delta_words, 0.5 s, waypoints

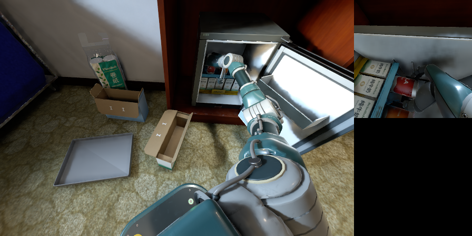R 237 443 781, 32 60 74, -89 -8 45, 65, tips 15 7 124, 24 87 126, 6 88 126, -10 40 61, -21 39 56. Base. Head -32 52. Camera 830, 0 79 61, 100 0 0

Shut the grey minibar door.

R left 7 up 17 near 97 tipaway 4 cw 14 tipright 7 close 1t500499500i500500500m500499500r500500504l500500504 B500500500 E501500
